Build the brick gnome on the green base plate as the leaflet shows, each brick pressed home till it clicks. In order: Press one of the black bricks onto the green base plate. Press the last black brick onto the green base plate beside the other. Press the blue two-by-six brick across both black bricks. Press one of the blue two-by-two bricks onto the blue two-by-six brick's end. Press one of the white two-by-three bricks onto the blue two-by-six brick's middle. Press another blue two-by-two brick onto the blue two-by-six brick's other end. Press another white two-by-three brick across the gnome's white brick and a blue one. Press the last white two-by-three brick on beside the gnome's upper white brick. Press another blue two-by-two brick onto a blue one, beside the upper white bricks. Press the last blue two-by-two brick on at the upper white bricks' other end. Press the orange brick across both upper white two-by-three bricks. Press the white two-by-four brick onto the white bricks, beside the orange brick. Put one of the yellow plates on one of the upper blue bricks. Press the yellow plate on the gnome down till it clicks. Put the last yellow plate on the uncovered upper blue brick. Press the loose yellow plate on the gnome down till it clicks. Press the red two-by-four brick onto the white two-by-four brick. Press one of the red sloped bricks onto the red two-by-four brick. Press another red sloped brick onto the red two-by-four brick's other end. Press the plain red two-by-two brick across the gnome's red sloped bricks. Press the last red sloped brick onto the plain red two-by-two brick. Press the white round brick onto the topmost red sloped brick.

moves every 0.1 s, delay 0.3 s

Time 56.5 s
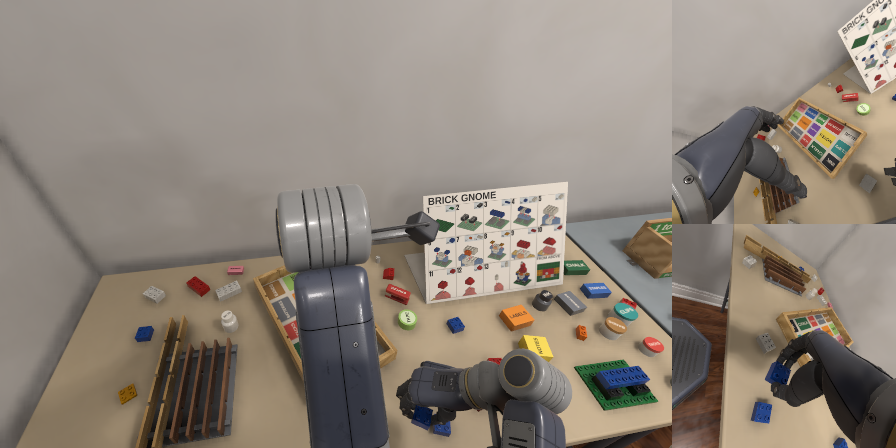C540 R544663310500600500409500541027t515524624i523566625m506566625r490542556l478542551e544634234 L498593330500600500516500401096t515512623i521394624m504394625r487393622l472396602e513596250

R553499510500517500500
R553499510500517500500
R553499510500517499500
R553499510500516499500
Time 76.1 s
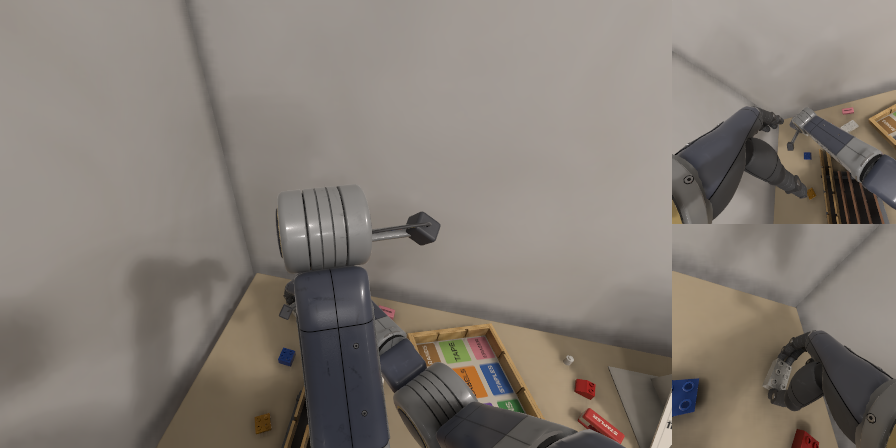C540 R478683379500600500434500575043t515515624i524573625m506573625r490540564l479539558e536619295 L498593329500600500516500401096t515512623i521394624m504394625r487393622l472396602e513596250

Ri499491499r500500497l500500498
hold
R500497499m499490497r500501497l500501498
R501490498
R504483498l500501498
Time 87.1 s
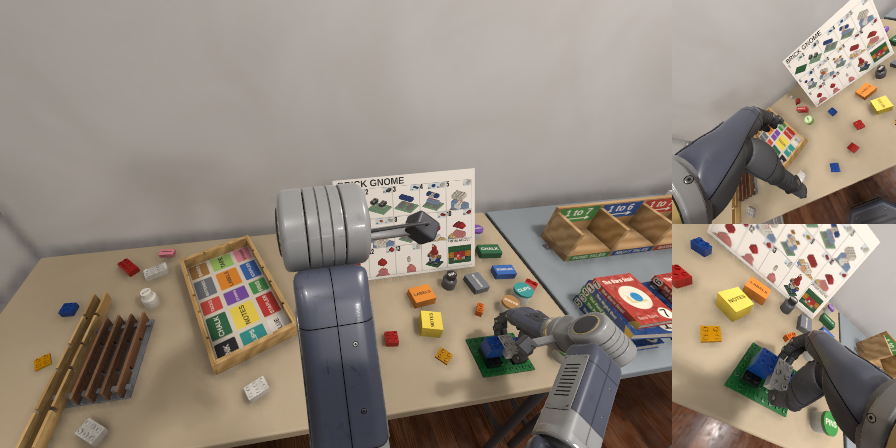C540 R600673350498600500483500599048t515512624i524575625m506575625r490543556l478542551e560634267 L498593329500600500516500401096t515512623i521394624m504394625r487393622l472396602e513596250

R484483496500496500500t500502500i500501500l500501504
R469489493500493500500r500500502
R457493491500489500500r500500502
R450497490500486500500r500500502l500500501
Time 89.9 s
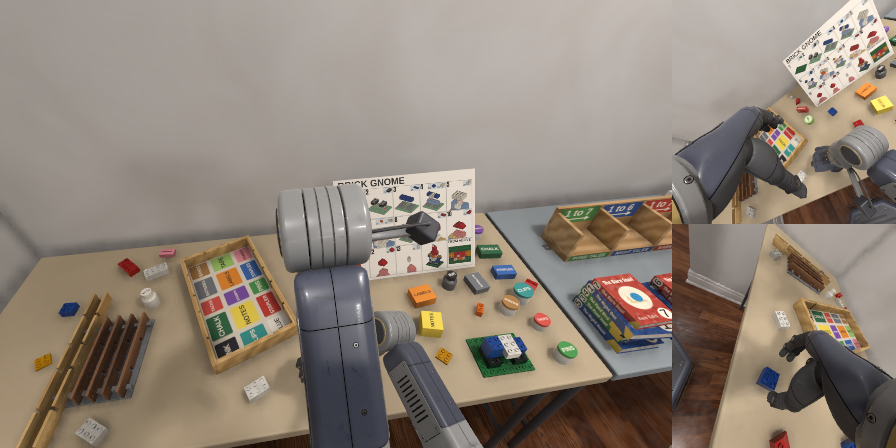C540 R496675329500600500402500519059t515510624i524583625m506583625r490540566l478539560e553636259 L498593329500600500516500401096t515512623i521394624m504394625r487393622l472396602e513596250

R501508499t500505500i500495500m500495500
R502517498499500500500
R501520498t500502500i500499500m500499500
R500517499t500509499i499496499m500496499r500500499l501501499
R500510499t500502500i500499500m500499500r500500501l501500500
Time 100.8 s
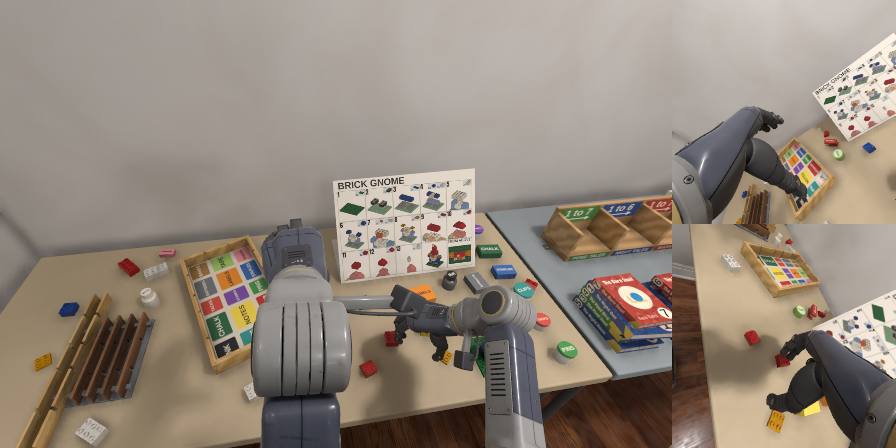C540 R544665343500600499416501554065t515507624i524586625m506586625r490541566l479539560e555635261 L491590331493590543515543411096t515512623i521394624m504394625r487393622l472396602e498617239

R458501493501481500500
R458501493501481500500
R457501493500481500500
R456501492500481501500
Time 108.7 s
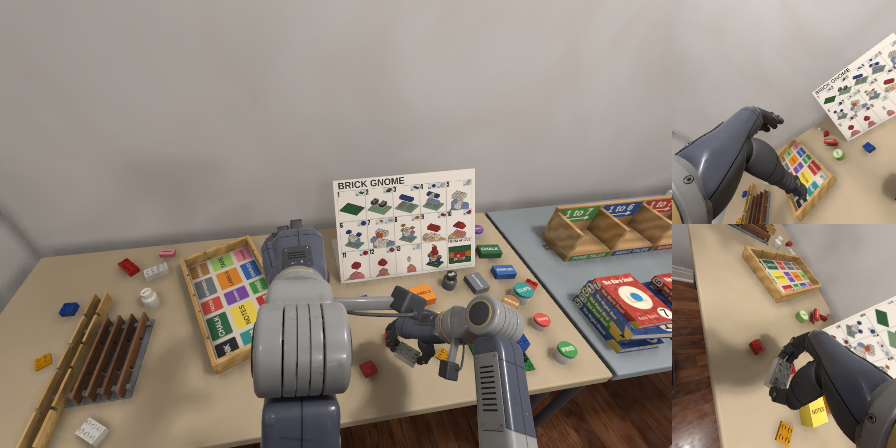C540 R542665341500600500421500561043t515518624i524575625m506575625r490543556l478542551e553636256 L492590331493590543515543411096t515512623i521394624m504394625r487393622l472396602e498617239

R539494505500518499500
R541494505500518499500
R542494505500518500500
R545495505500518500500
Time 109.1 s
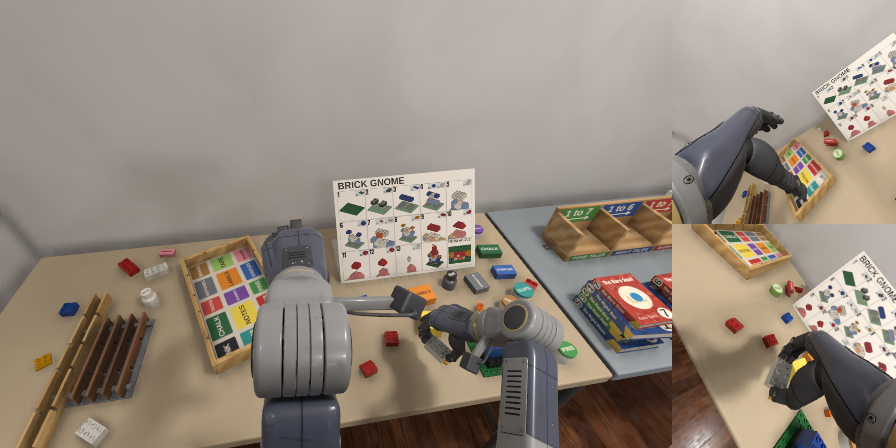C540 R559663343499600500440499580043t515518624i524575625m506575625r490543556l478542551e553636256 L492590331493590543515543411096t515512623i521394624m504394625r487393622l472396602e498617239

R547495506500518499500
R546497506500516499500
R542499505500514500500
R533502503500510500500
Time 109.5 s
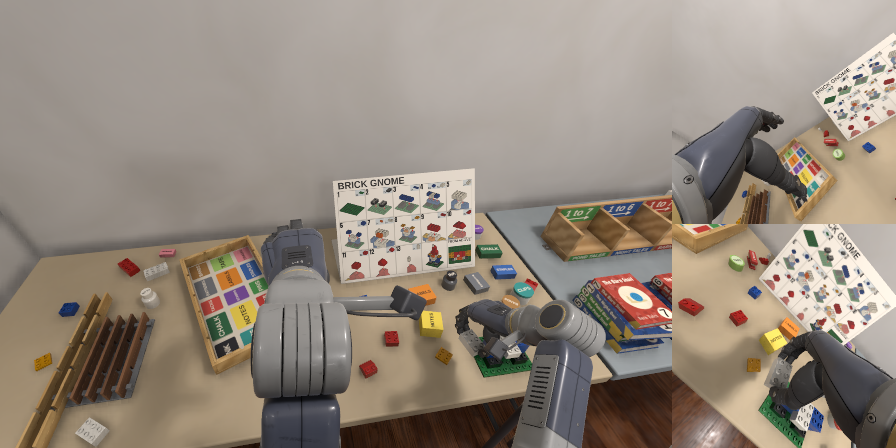C540 R578661346499600500464500593043t515518624i524575625m506575625r490543556l478542551e555635260 L491590331493590543515543411096t515512623i521394624m504394625r487393622l472396602e498617239

R522505502500506499500
R511507500500503499500
R503507499
R499504499
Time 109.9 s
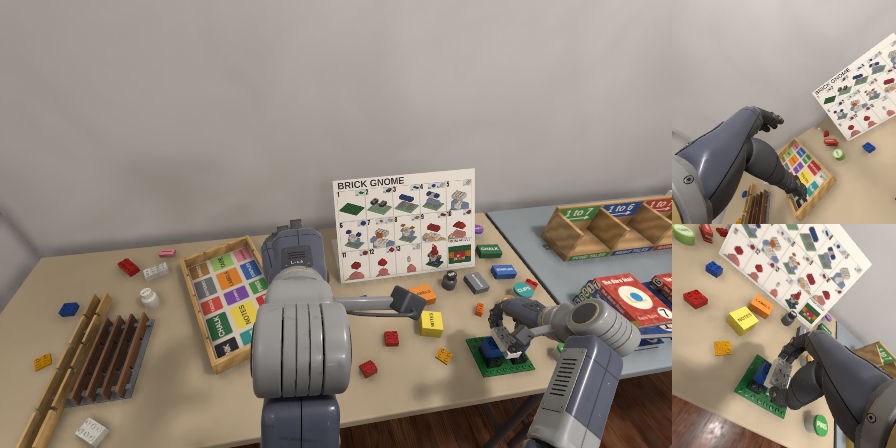C540 R595662349499600500482500598043t515518624i524575625m506575625r490543556l478542551e558634266 L491590331493590543515543411096t515512623i521394624m504394625r487393622l472396602e498617239

R499501499
hold
R499499499
hold
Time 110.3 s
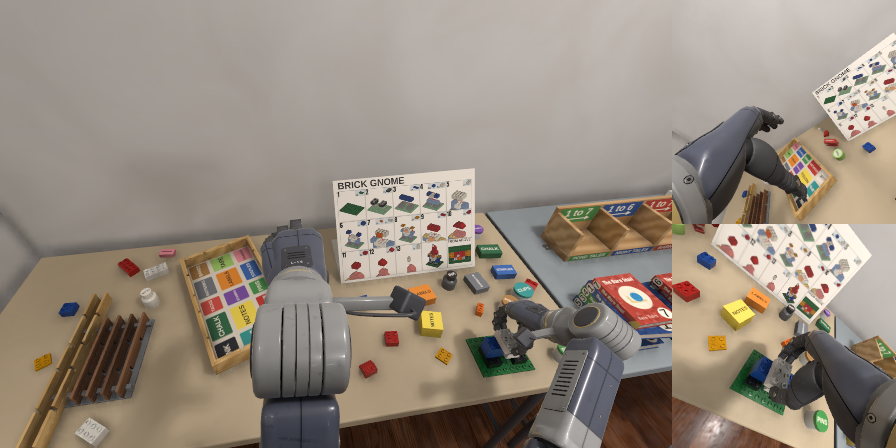C540 R597665349499600500484500599043t515518624i524575625m506575625r490543556l478542551e559634266 L491590331493590543515543411096t515512623i521394624m504394625r487393622l472396602e498617239

hold
Rt502518497
hold
hold
R498499499
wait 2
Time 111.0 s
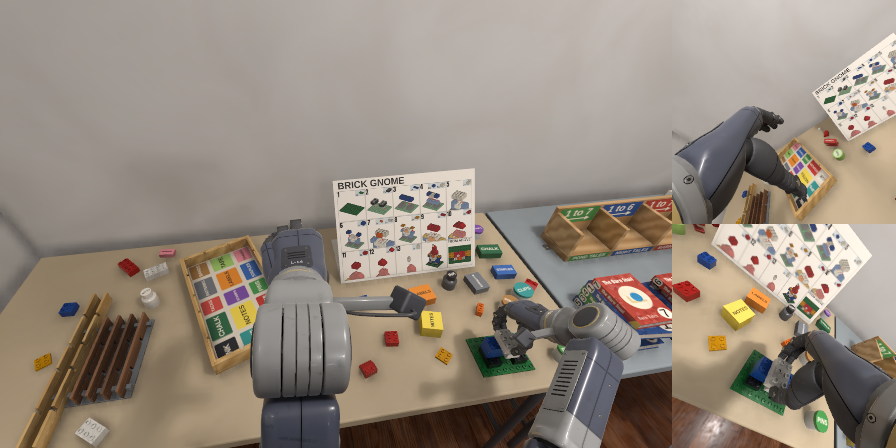C540 R597665349500600500484500599043t516517624i524575625m506575625r490543556l478542551e559634266 L491590331493590543515543411096t515512623i521394624m504394625r487393622l472396602e498617239

hold
R499500500501500500500
R498501500
R498501500501500500500
R499501499
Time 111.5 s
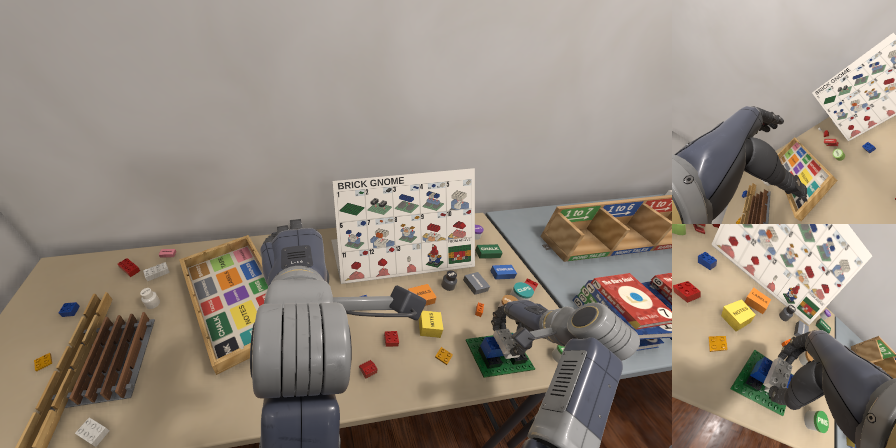C540 R597665349500600500484500599043t516517624i524575625m506575625r490543556l478542551e559634266 L491590331493590543515543411096t515512623i521394624m504394625r487393622l472396602e498617239

R499502499
R499503499
hold
hold
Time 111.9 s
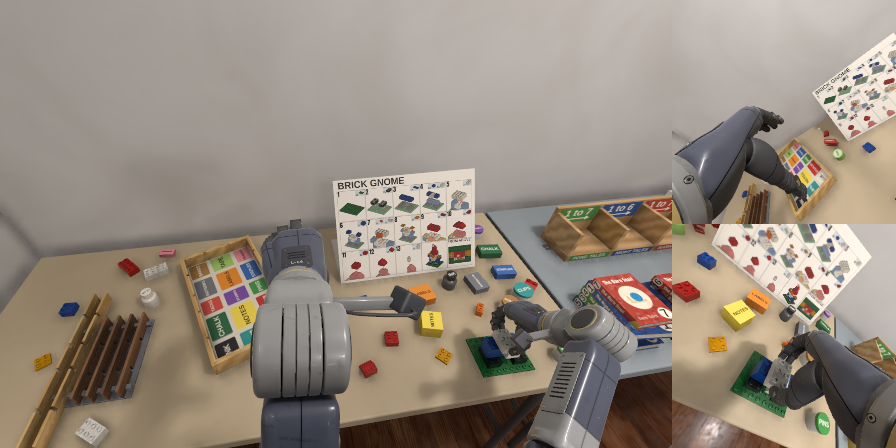C540 R596666349499600501484499599043t516517624i524575625m506575625r490543556l478542551e558634266 L491590331493590543515543411096t515512623i521394624m504394625r487393622l472396602e498617239

hold
R499499499
R500497499
R500497499
hold
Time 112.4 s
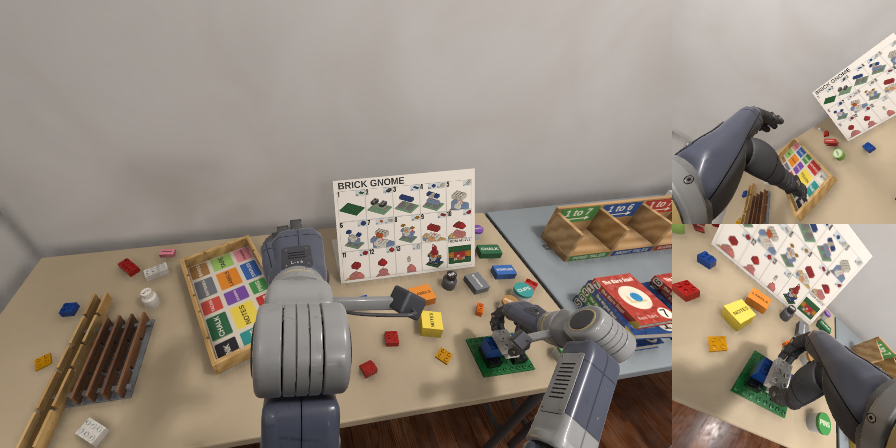C540 R596666350500600501484499599043t516517624i524575625m506575625r490543556l478542551e558634266 L491590331493590543515543411096t515512623i521394624m504394625r487393622l472396602e498617239

R499499498
R499500498
R500501499
R500502499
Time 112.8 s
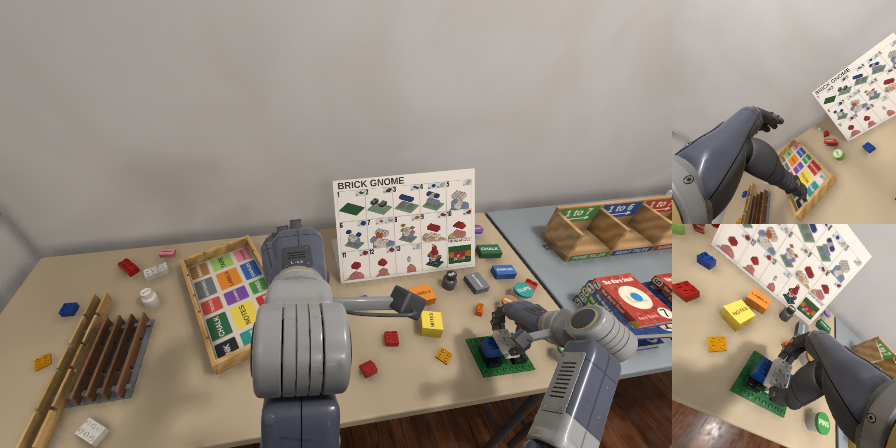C540 R596666349499600501484499599043t516517624i524575625m506575625r490543556l478542551e558634266 L491590331493590543515543411096t515512623i521394624m504394625r487393622l472396602e498617239

R499501499
Rt500518497i500492499
hold
hold
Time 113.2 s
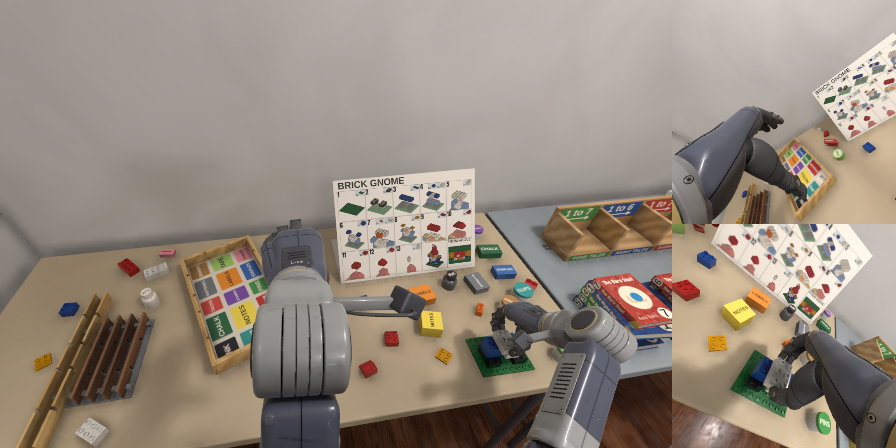C540 R597666349499600501484499599043t516517624i524575625m506575625r490543556l478542551e558634265 L491590331493590543515543411096t515512623i521394624m504394625r487393622l472396602e498617239

R499503498t501529493i498486498m499486496r500500501l501500501
R499506498t503540486i498480495m499481493
R499508498499500501500t503541486m499480493
R499510497498500501500t503542485i498478494m500479493r500501499
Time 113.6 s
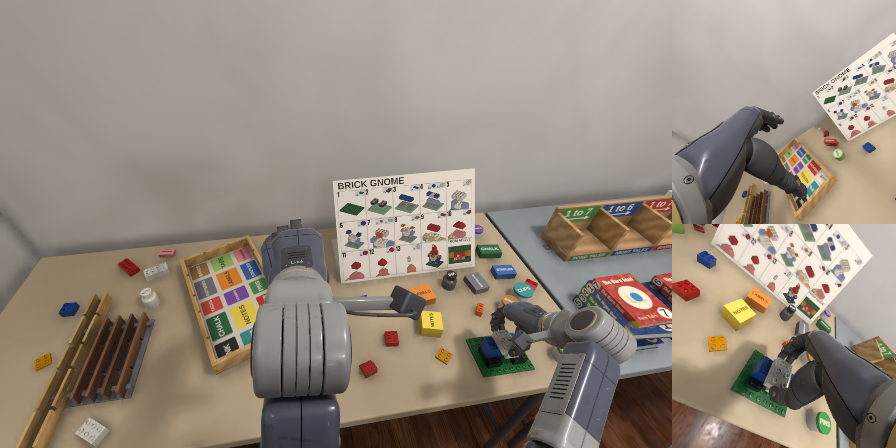C540 R597666349499600501484499599042t516518624i524575625m506575625r490543556l478542551e558634265 L491590331493590543515543411096t515512623i521394624m504394625r487393622l472396602e498617239

R499514496l500500499
R498517495497499501500
R497517494497499501500
hold
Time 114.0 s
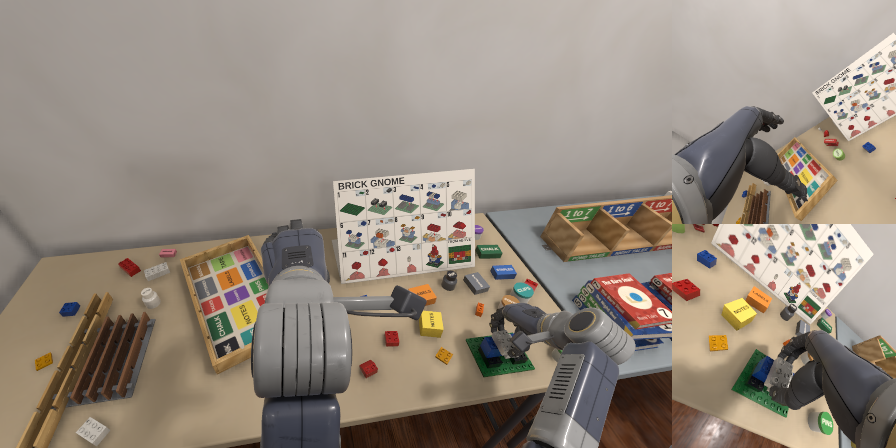C540 R597668350499600501484499599041t515518624i524574625m506574625r490543556l479542552e559634266 L492590331493590543515543411096t515512623i521394624m504394625r487393622l472396602e498617240

hold
hold
Li501500500r500508501l500501501
Li502500500m501500500r500538496l502520507
Li502500500m502500500r502563471l505552498
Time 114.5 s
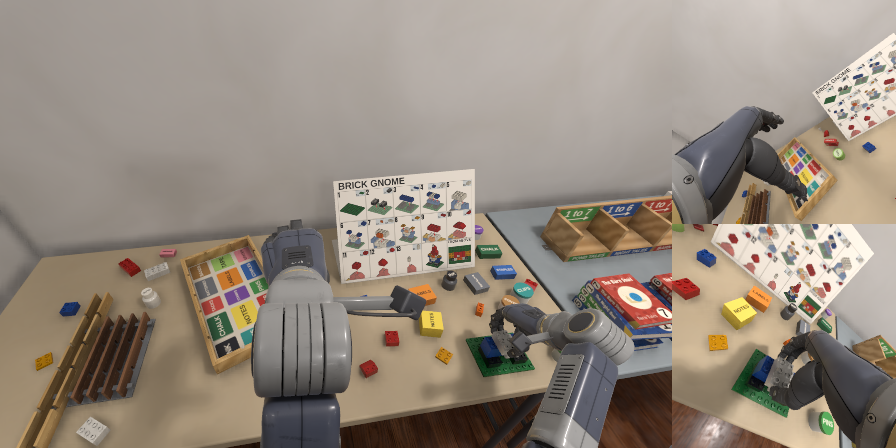C540 R597668350499600501484499599041t515519624i524574625m507574625r490543556l478542551e559634266 L492590332493590543515543411096t515512623i521394624m504394625r487393622l472396602e498617240

Lr502552450l507562471
Lr502524452l505539452
Lr501504474l502512464
Ll500499484
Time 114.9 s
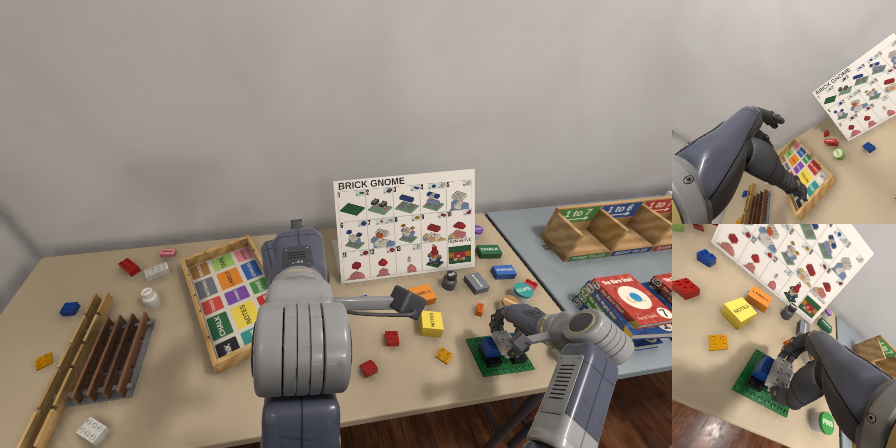C540 R597668350499600501484499599041t515519624i524574625m507575625r490543556l478542551e559634266 L492590332493590543515543411096t515512623i523395624m505394625r488449605l475436606e498617240

hold
R498511496498499500500t502522495i499489498m499489497 Lt500492501i500511501m500508500r500500499l500500497
R499503498499499500500t501500500i500499500m500499500 Lt500488501i500515501m500512500
R500499499500500500500t500499500i500501500m500501500 Lt500487501i501513500m500512500
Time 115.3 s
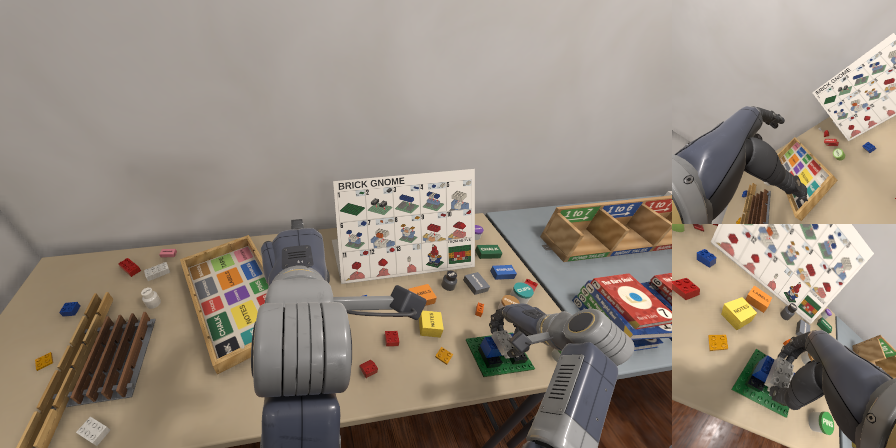C540 R597668350499600501484499599041t515519624i524574625m507575625r490543556l478542551e559634266 L492590332493590543515543411096t515512623i523394624m506394625r490460567l478461562e498617240

R500499499500500500500t500498500i500502500m500502500 Lt500488500i501504500m500512500
Rt500498500i500504500m500503500 Lt500494500i500505500m500505500
Rt500492500i500508500m500508500r500499502l500499501 Lt500495500m500505500
R499493499t500493500r500496504l501497503 L493503497500499500500t500493500i500505500r500500499
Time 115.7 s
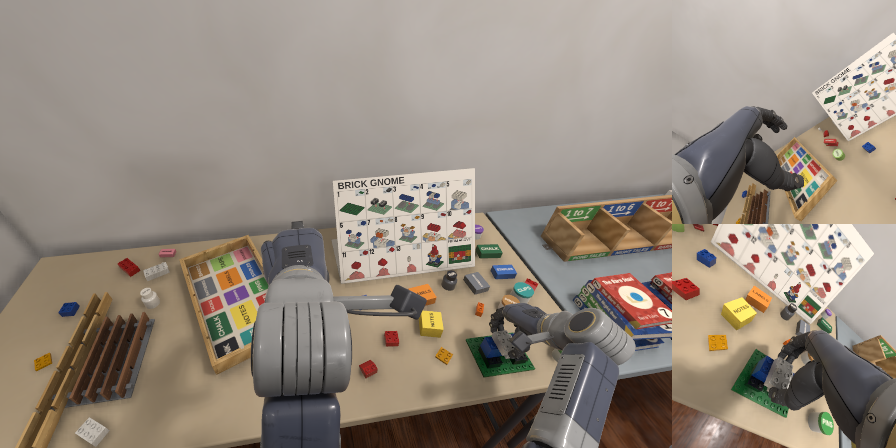C540 R597668349499600501484499599046t515516624i524576625m507576625r490543556l478542551e558634265 L491590331493590543515543411076t515499624i524410625m506407625r490460566l478461560e498617239

R499483500t500496500i500503500m500504500r500499505l500499504 L484510496499498500500t500499500i500501500r500499500e493506495
R497472499502500500500r500499503l500499503 L473518494498496500500
R493461497505500501500t500501500r500501505l500499505 L463525492497493500500i500499500
R489455495508500501500 L457528491496491499500t500501500
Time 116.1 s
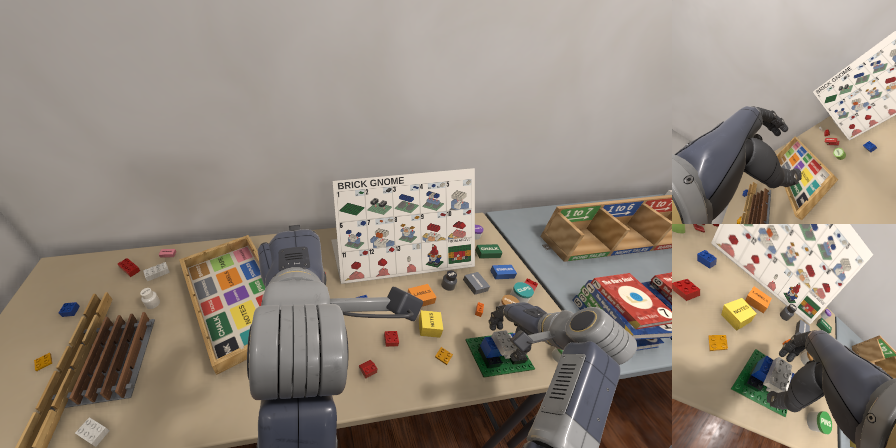C540 R597666349499600501484499599060t515509624i524584625m507584625r490540559l479540553e558634265 L490591331493590542515543411062t515491624i524415625m506413625r490460566l478461560e497618239

R486453494510500501500l501500504 L455529490496490498500
R484453494512500502500r500500502 L455530491496489498500e472516492
R484454493513500502500 L456530491495488499500e473514492
R484454493513500502500r500499501 L456530491495488499500e472512494
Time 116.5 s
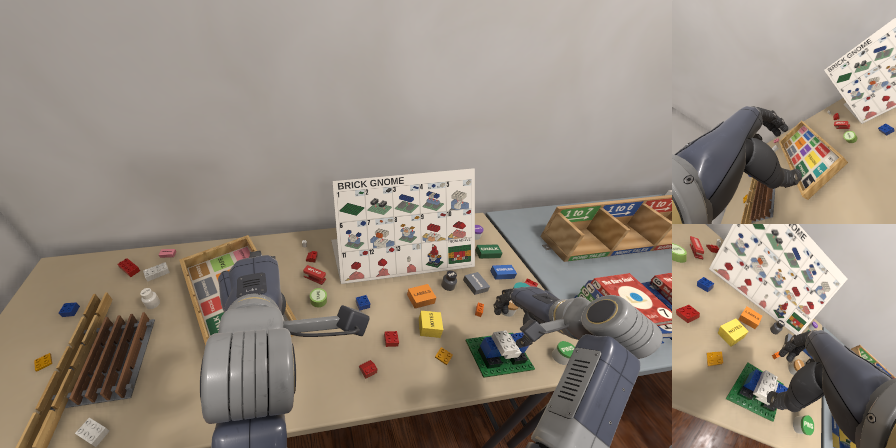C540 R593649349498599510484490598059t515510624i524583625m507584625r490541564l478539558e558634266 L474603328489592537526538411064t515493624i524414625m506413625r490459566l478461560e489624236

R483454494513500502500 L456529491495488498500
R483457494512500502500 L456529491495487497500
R485461494510500502500 L456530491495486497500e458510496
R488468495508500501500 L456530491495487497500e453509495
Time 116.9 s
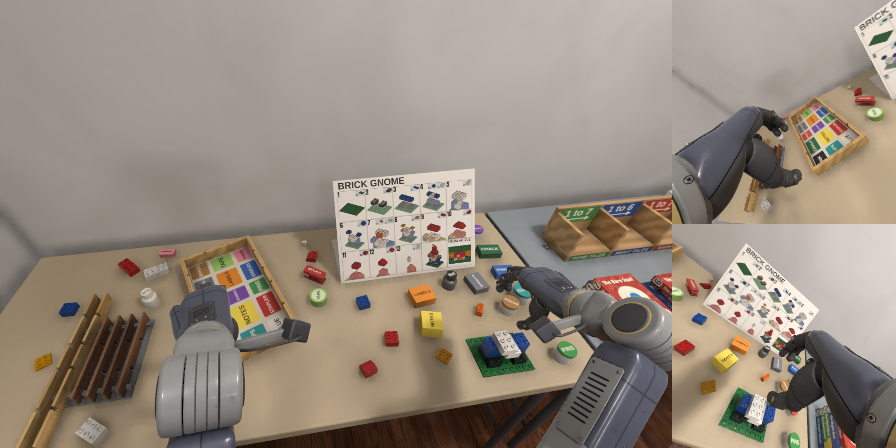C540 R587628347496596529485471594059t515510624i524583625m507584625r490541566l479539560e557635263 L454616324486595528542531415064t515493624i524414625m506413625r490459566l478461560e476631233

R491476497505500501500 L455530492495487497500e453505494
R494485498503500501500 L455530491495486497500e455502492
L455530491496486496500
L456530491496487496500
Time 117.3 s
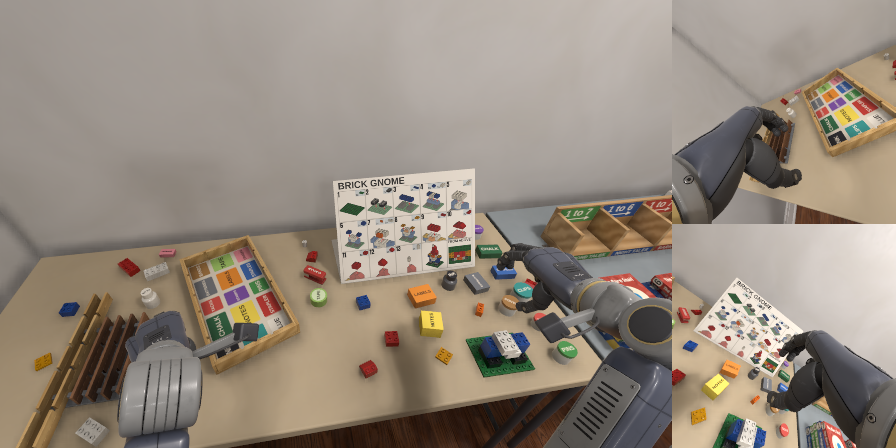C540 R581613345494591542486458589059t515510624i524583625m507584625r490540566l479539560e557635264 L435629320486597518559523423064t515493624i524414625m506413625r490459566l478461560e458635230

L456530491496487496500
L456530491496488496500e490498494
L456529491497488496500e492499497
L456529491498489496500
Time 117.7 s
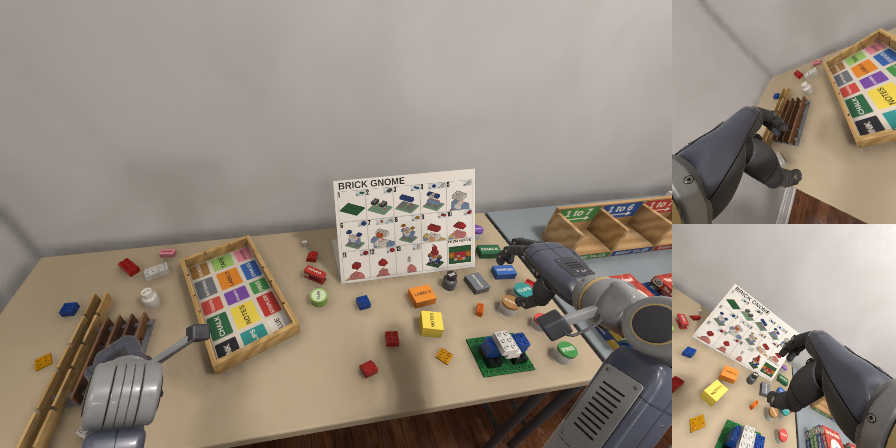C540 R580610345493590544486456589059t515510624i524583625m507584625r490540566l479539560e558635265 L416643316489599509575514435064t515493624i524414625m506413625r490459566l478461560e441635226

R500499499 L456530491498489496500
L458530491498490497500
L460531492498491497500
L465529492499493498500
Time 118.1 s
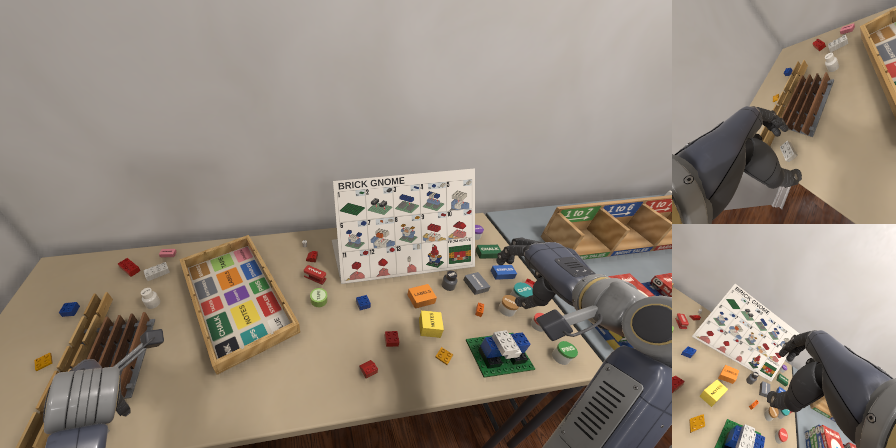C540 R580610345493590543486456589059t515510624i524583625m507584625r490540566l479539560e558635265 L397656312495600503586506449064t515493624i524414625m506413625r490459566l478461560e439635225

L474525494499495499500
L485520496500497499500
L494513499
L500507499
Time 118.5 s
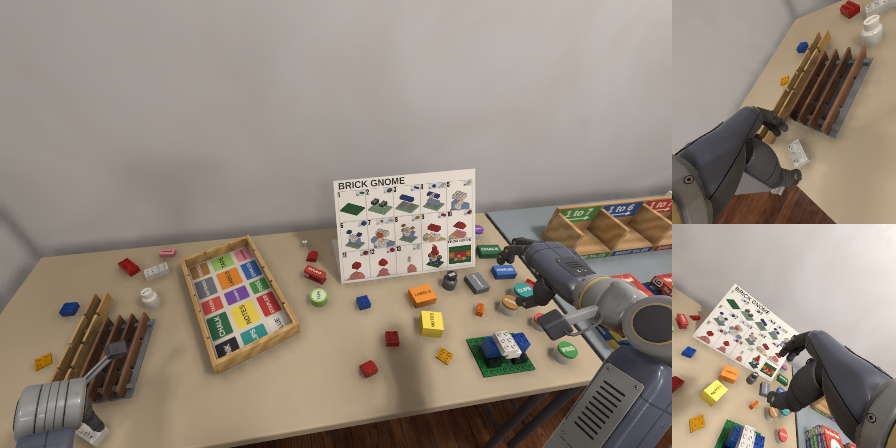C540 R580610345493590543486456589059t515510624i524583625m507584625r490540566l479539560e558635265 L381669309500600500592500460064t515493624i524414625m506413625r490459566l478461560e432633225

hold
L501500499
hold
hold
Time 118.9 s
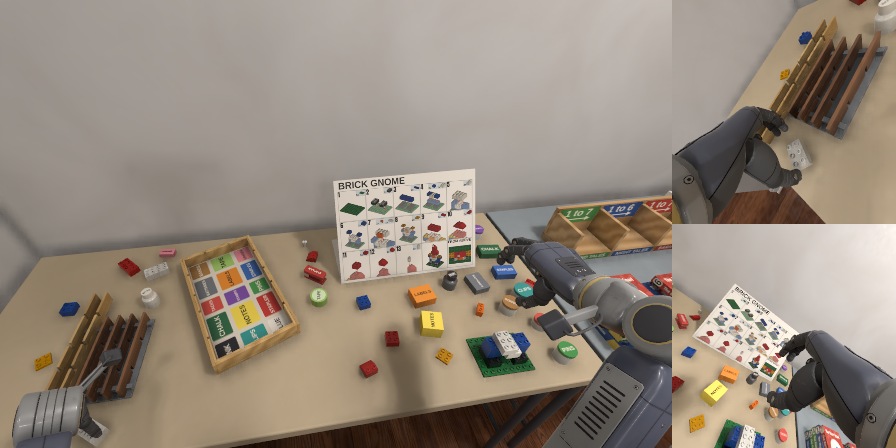C540 R580610345493590544486456589059t515510624i524583625m507584625r490540566l479539560e558635265 L378675308501600500592500462064t515493624i524414625m506413625r490459566l478461560e430633224

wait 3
R501500498
R502500498
R501500499
hold
hold
L500509498
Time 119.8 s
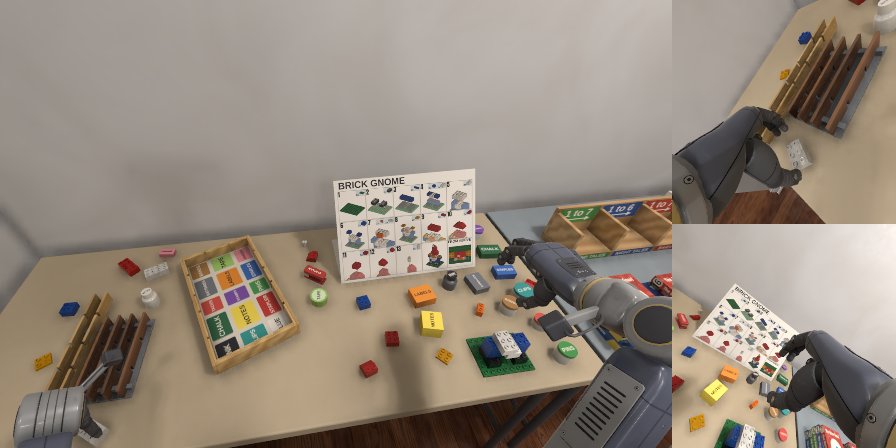C540 R580610345493590544486456589059t515510624i524583625m507584625r490540566l479539560e558635265 L378675308500600500592500462064t515493624i524414625m506413625r490459566l478461560e431633224

L501517498500501501500
L501519498
L501517499
L500510499
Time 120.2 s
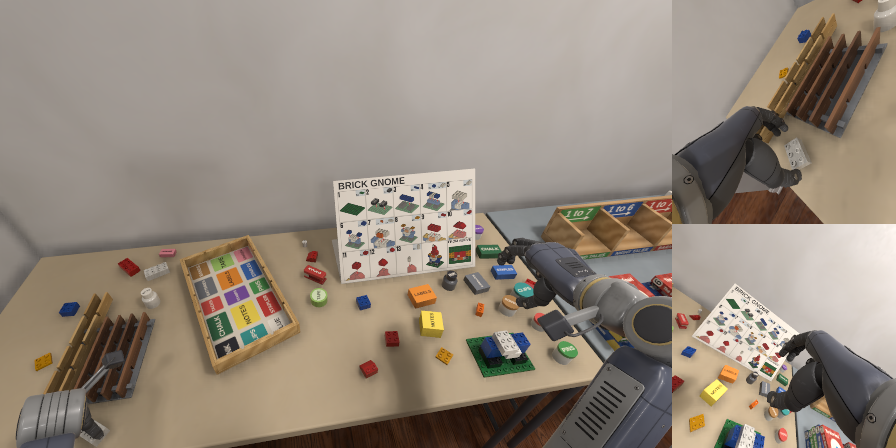C540 R580610345493590543486456589059t515510624i524583625m507584625r490540566l479539560e558635265 L378677308500600500592500462064t515493624i524414625m506413625r490459566l478461560e431633224

L500503499500500500500
hold
hold
Lt500495500i500505500m500505500
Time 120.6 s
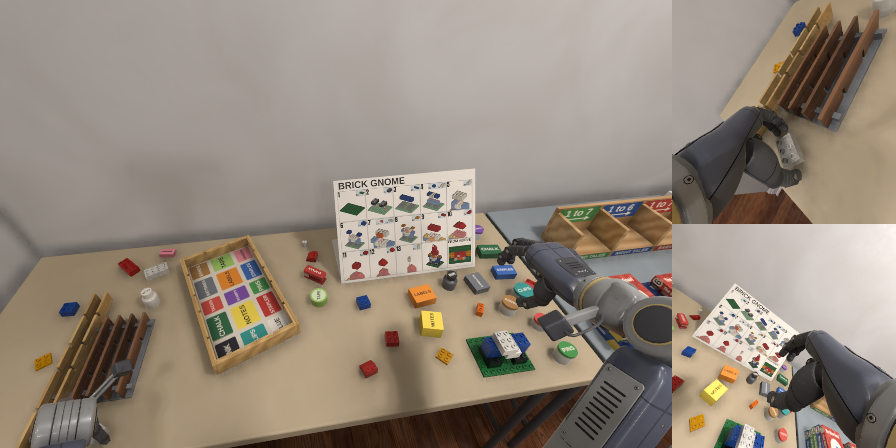C540 R580610345493590543486456589059t515510624i524583625m507584625r490540566l479539560e558635265 L378683308499600500592500461064t515493624i524414625m506413625r490459566l478461560e433634224

hold
Lt500495500i500505500m500505500
Lt500496500i500505500m500505500
Lt500496500i500505500m500505500
Lt500496500i500505500m501505500
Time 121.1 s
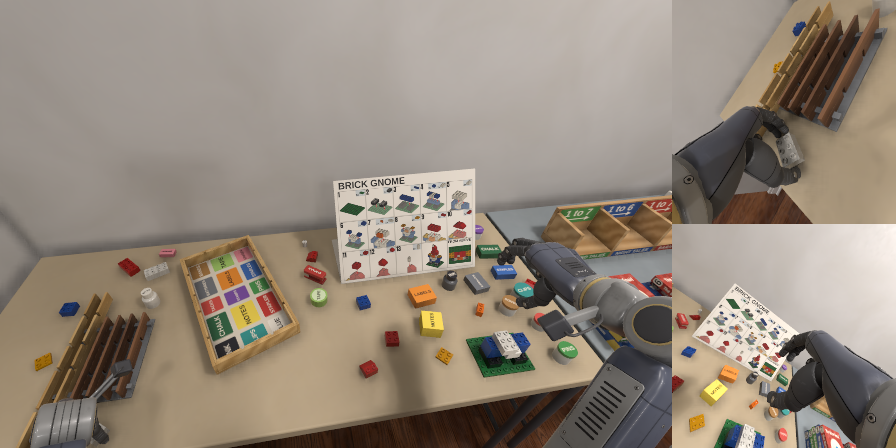C540 R580610345493590543486456589059t515510624i524583625m507584625r490540566l479539560e558635265 L378683308500600500592500461056t515489624i524418625m506418625r490459566l478461560e433634224

Lt500496500i500505500m501505500
Lt500496500i500505500m500505500
Lt500499500i500501500m500501500
Lt500492499i500503499m500502499r500500499l501499499
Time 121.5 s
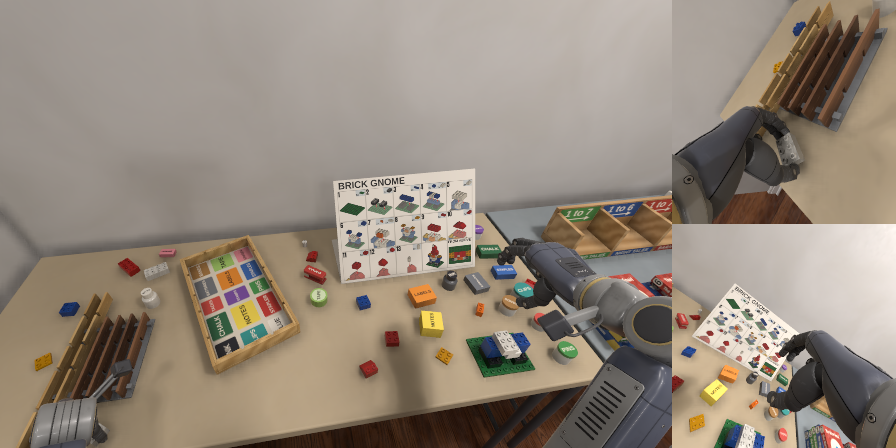C540 R580610345493590543486456589059t515510624i524583625m507584625r490540566l479539560e558635265 L378683308500600500592500461046t515485624i524424625m506423625r490459566l478461560e433634224

Lt501485498i499505499m500505498r500500497l501500497
Lt501482497i499508499m500508498l501500497
Lr500500497l501500497
Lt501482497i499510499m499510498r500500497l501499497
Li499510498r500500497
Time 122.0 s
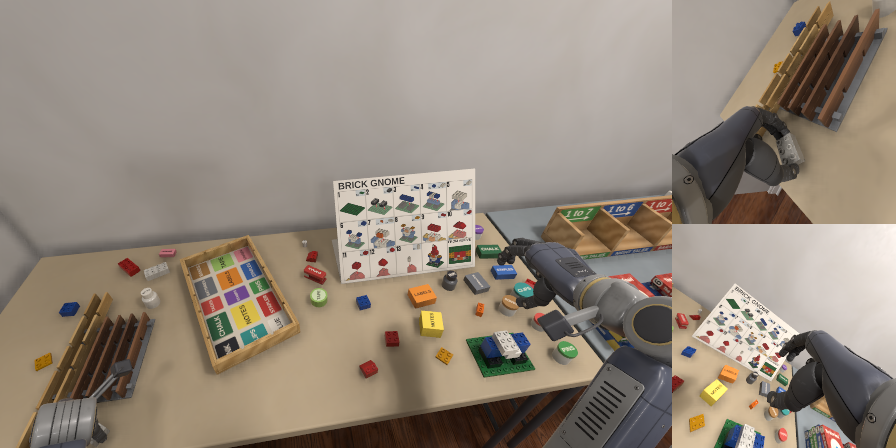C540 R580610345493590543486456589059t515510624i524583625m507584625r490540566l479539560e558635265 L378683308500600500592500461044t515484624i524425625m507425625r490459565l479461558e433634224

Lr500500497l500500498
Lr500500497l500500498
hold
L501494499r500499497l500499498
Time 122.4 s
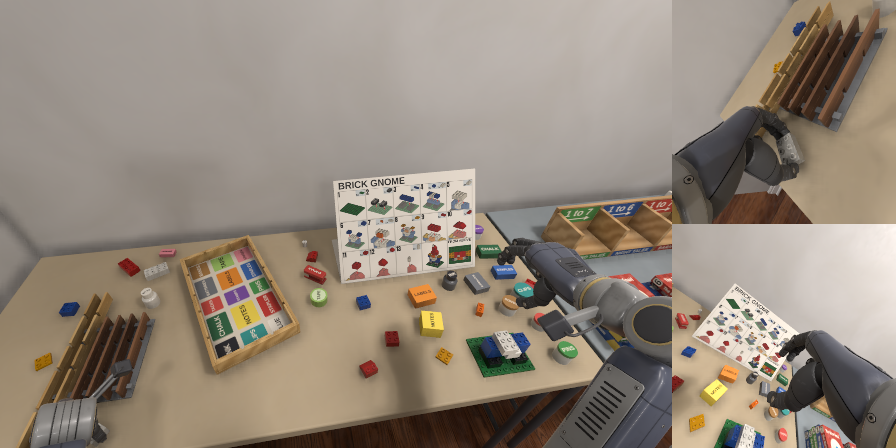C540 R580610345493590543486456589059t515510624i524583625m507584625r490540566l479539560e558635265 L378683308500600500592500461043t515483624i524426626m506426625r490459561l479460555e433634224

L503485500
L511480502500502500500
L523479504500504500500r499499499l500499499e514503503
L535480506500507500500e527505505
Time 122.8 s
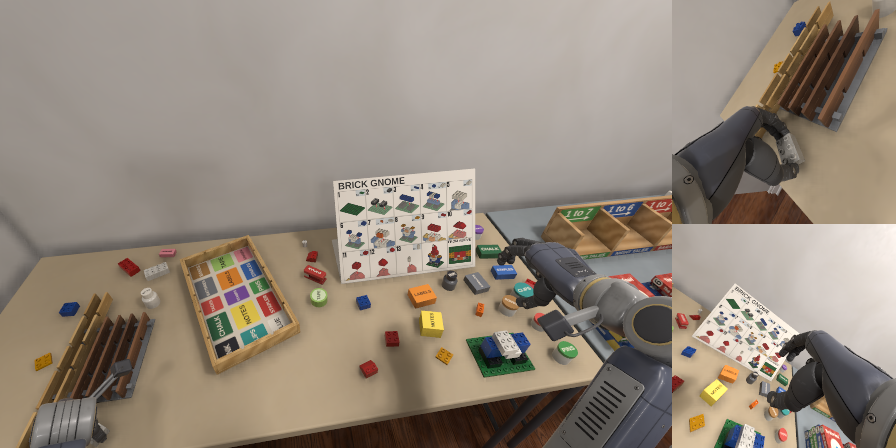C540 R580610345493590543486456589059t515510624i524583625m507584625r490540566l479539560e558635265 L378682308500600500592500461043t515483624i523426625m506426625r490459558l479460552e433634224

L545481509500509500500e531504505
L549482511500510500500e513501499
L550483511500511500500e492498493
L550486510500511500500e490498496
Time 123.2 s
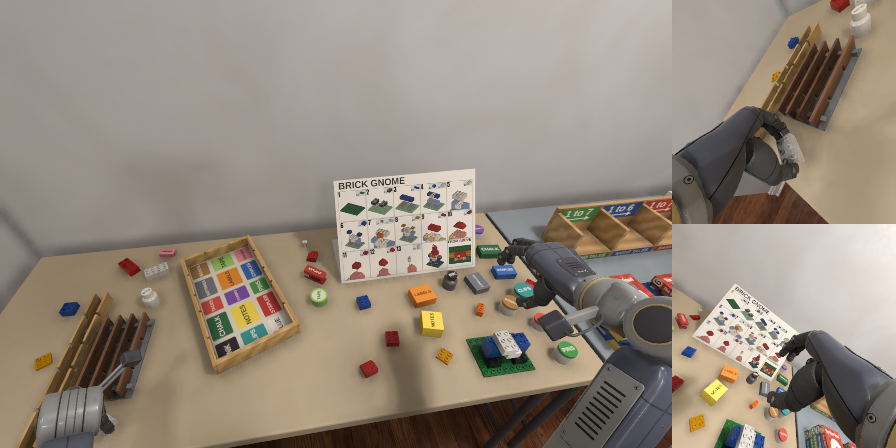C540 R580610345493590543486456589059t515510624i524583625m507584625r490540566l479539560e558635265 L388674310500600500590500455043t515483624i523426625m506426625r490458556l478459551e440635225

L547488510500510499500e499500502
L541489508500508499500e506502506
L532491506500505500500e509502507
L520495504500503500500e508501506
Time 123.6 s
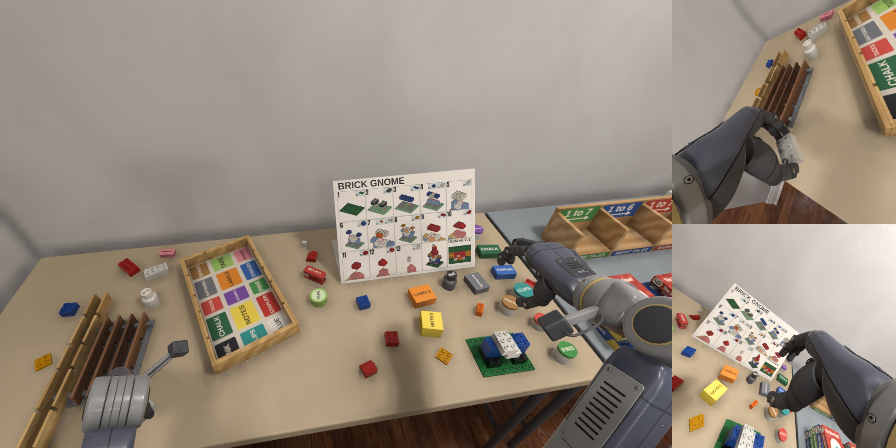C540 R580610345493590544486456589059t515510624i524583625m507584625r490540566l479539560e558635265 L409667315499600500581501442043t515483624i523426625m506426625r490458556l478459551e440635224

L508498501e505500503
Le502500501
hold
hold
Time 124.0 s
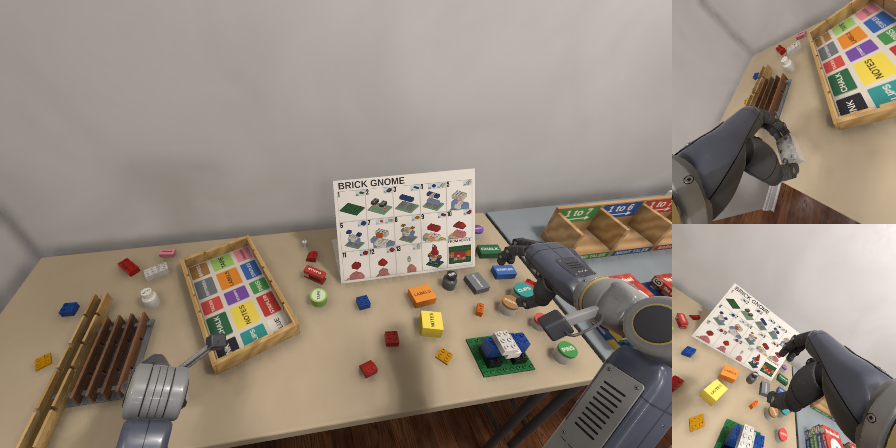C540 R580610345493590543486456589059t515510624i524583625m507584625r490540566l479539560e557635265 L423663319499600500576501435043t515483624i523426625m506426625r490458556l478459551e443635226

L500499499 B500497498
B501488492
B503474484
B504461476
